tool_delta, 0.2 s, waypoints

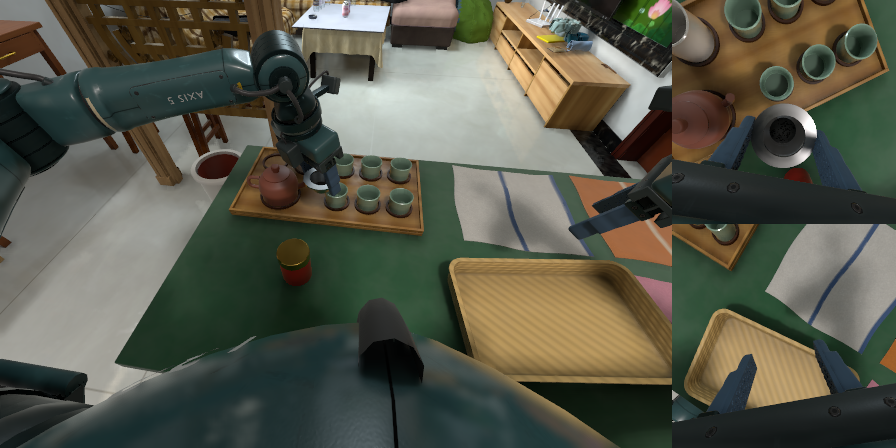R 364 289 255, -20 94 27, 80 0 60, 65. L -28 332 389, 19 97 17, 68 0 -73, 63. Base. Head 8 50. Camera 458, 0 76 64, 100 0 0

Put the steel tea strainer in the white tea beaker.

R500500500 L518468503503500489497 B500500500 E500499
